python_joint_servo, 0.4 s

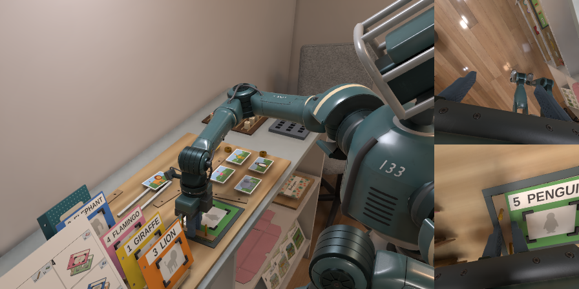R joints 70 61 -84 113 -103 84 95, 407 -270 30, 0 0 -100, -69 -73 0, 19. L joints 140 67 -123 109 -69 97 -142, 393 339 265, 0 0 -100, 0 -100 0, 110. Torso joints 354. Base. Camera 633 662 827, -25 -83 -49, -96 28 2
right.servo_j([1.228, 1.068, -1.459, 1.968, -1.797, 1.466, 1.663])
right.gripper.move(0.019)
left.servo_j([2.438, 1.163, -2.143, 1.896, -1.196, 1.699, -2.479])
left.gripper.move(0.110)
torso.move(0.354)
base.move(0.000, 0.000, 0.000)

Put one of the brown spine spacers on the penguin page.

right.servo_j([1.227, 1.067, -1.460, 1.967, -1.798, 1.464, 1.663])
right.gripper.move(0.030)
